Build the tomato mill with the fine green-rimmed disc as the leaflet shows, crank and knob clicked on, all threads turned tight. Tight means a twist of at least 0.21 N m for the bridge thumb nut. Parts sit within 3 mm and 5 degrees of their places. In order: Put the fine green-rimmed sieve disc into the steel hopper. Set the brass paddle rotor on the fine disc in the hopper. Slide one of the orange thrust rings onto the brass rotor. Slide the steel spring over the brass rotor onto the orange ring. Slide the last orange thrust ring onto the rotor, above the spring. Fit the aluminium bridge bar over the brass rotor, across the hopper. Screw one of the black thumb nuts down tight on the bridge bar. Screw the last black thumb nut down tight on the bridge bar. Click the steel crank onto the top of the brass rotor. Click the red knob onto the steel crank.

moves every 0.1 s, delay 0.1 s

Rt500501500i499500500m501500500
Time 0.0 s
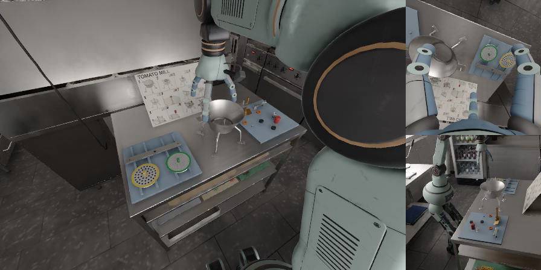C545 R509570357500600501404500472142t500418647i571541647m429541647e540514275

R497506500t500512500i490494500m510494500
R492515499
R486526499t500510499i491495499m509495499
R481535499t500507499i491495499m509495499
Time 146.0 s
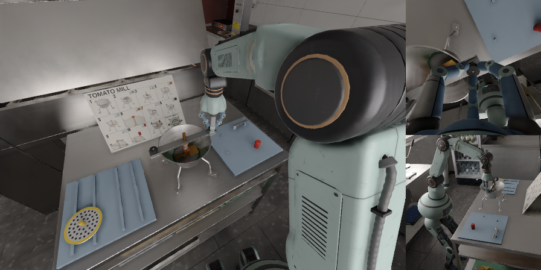C545 R512604364500600500572500431020t500483647i515509646m482509646e538518284

R501499499500531500500
R500499499500511500500
hold
hold
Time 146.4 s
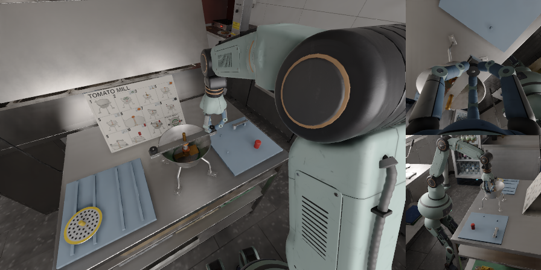C545 R512604364500600500550500413020t500483647i515509646m482509647e538518284

R500499499500499500500t500513494i486494493m515491492
R500499499500497500500t500504498i495498498m505497498
R500499499500493500500t500499500i501501500m499500500
R500499499500487500500t500497500i503502500m498501500
R500499499500470500500t500496500i504502500m496503500
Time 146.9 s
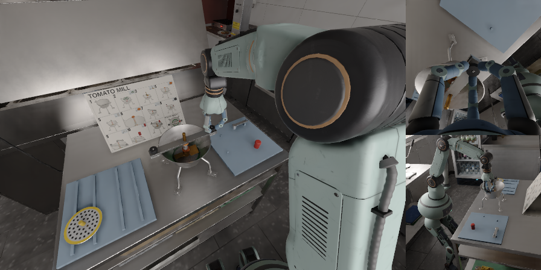C545 R512604364500600501556500417024t500481647i516510646m480509647e538518284

R500500499500453500500t500492499i506503500m495505499
R500500500500445500500t500493499m498503500
R500500500500444500500t500497499
R500500500499445501500
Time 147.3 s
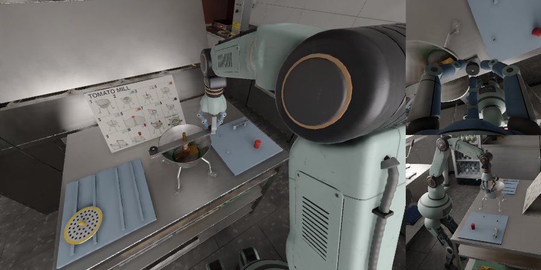C545 R512603364500600501599500483037t500473646i522513646m477513647e538518284

R500500500499444501500t500501500
R500500500500443500500
R500500500500443500500
R500500500500445501500
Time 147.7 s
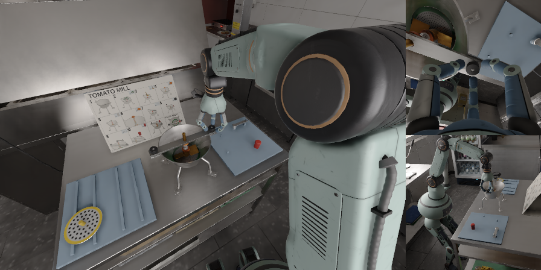C545 R512603364500600500584500555036t500474646i522513646m477513647e538518284

R500500501500444501500
R500500500500444501500
R500500500500444500500
R500500500500443500500
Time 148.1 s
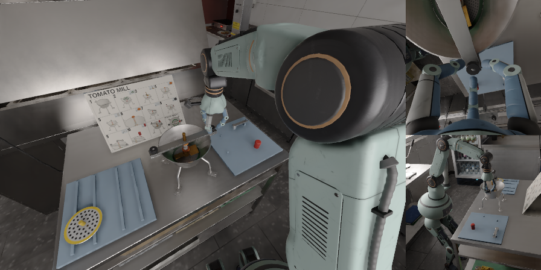C545 R512603364500600500514500599036t500474646i522513646m477513647e538518284

R500500500500445500500
R500500500500445500500
R500500500500444501500
R500500500499444501500
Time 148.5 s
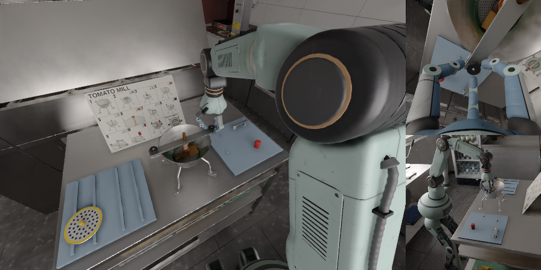C545 R512603364500600501435500576036t500474646i522513646m477513647e538518284

R500500500500444500500
R500500500500445500500
R500500500500445500500
R500500500500445500500
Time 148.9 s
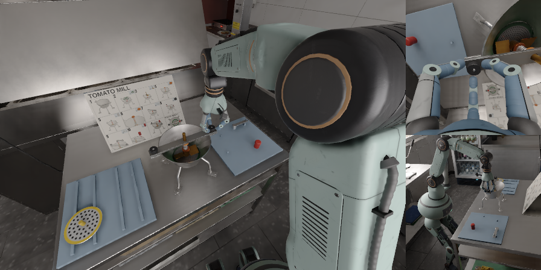C545 R512603364500600500400500502036t500474646i522513646m477513647e538518284

R500500500500443501500
R500500500500444501500
R500500500500444500500
R500500500500444500500
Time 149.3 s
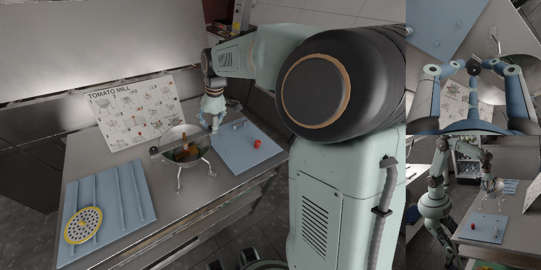C545 R512603364500600500433500426036t500474646i522513646m477513647e538518284

R500500500500448501500
R500500500500468500500
R500500500500489500500
hold
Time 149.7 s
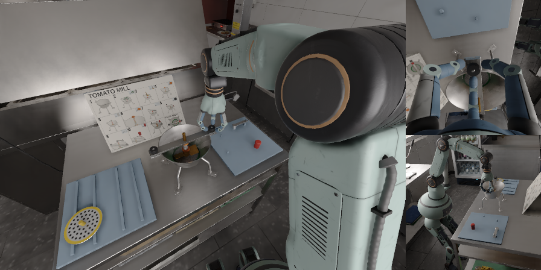C545 R512603364500600500487500401036t500474646i522513646m477513647e538518284

hold
R500500500500502500500t500504501i497498501m505497500
hold
R500500500500502500500t500505500i496497500m505497500
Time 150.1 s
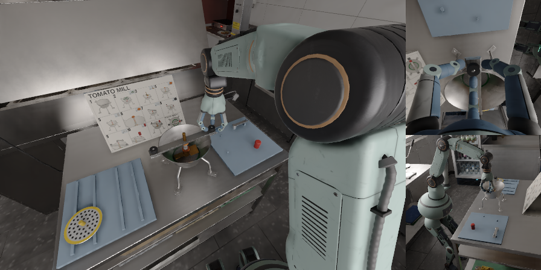C545 R512603364500600500486500401032t500476647i521513647m479512647e538518284

R500500500500504500500t500506500i495497500m505497500
R500500500500508500500t500506500i495497500m501500500
R500500500500514500500t500506500i495497500
R500500500500531500500t500504498i496498498m505496498
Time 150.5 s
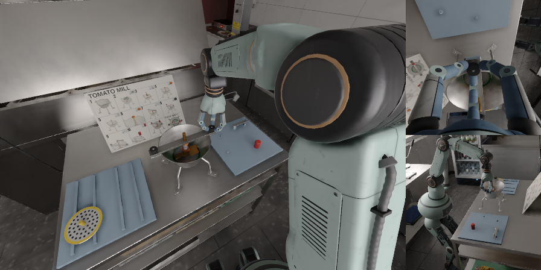C545 R512603364500600500477500403024t500481648i517510648m482511648e538518284

R500500500500547499500t500508496i489495494m512491494
R500500500500554499500t500512494i484492491m517488491
R500500500500556499500t500514493i481491489m519487489
R500500500500555500500t500515492i479490488m520487488
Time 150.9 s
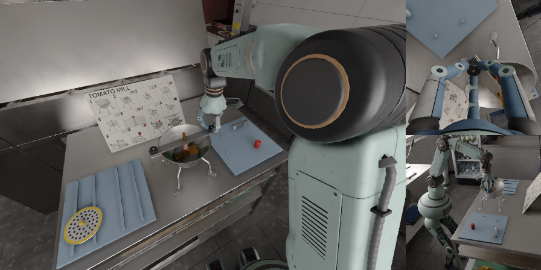C545 R512604364500600500420500440021t500483647i517508647m484510647e538518284

R500500500500556500500t500516492i478490487m521486487
R500499501500556499500
R500499501500556499500t500515492i478491487
R500499501500556499500
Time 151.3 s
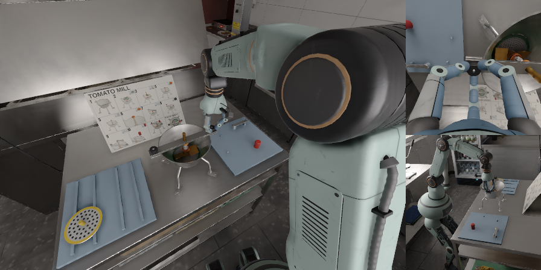C545 R512604364500600500405500531020t500483646i517508647m484511647e538518284

R500499501500555500500
R501499501500556500500
R501499501500557499500i477493487m520486487
R501499501500557499500
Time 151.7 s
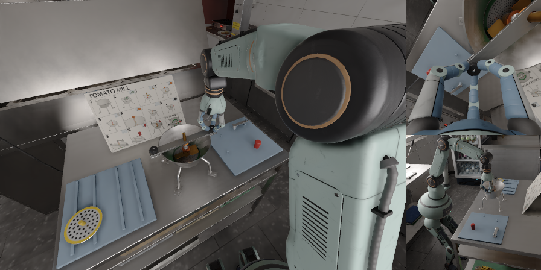C545 R512604364500600500451500587020t500483646i517508646m484510647e538518284

R501499501500555499500
R502499501500556499500
R502499501501555500500
R502499501501555500500i477494488m519486488
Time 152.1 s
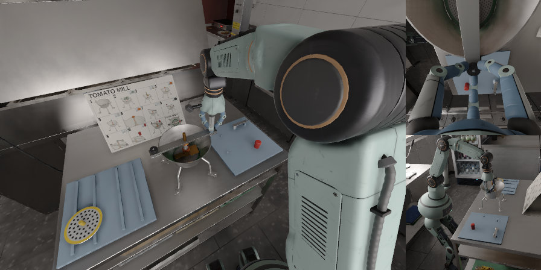C545 R512604364500600500533500594020t500482646i516508646m484510647e538518284

R502499501500555499500
R502499500500557499500
R502499500500556500500
R502499500500556500500
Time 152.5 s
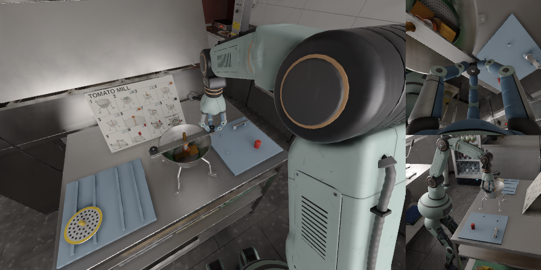C545 R512604364500600500592500538020t500482646i517507646m485511647e538518284

R502499500500555499500i475497488m518483488
R502499500500556499500i473500488m516481488
R502499500500553499500
R502499500500533500500i472503487m513477488
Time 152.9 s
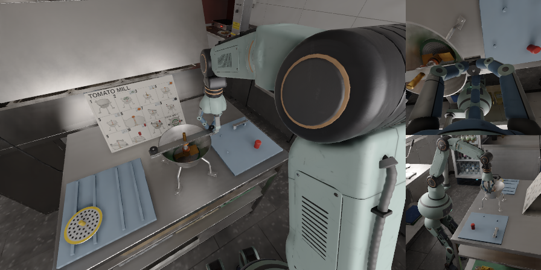C545 R512604364500600500590500457021t500482647i518504646m489515646e538518284

R501499500500512500500i473502488m510475489
Rt501518491i476504489m510473487
Rt501518491i477504490m510472487
R500499499500501500500t501520490i474503488m513469484
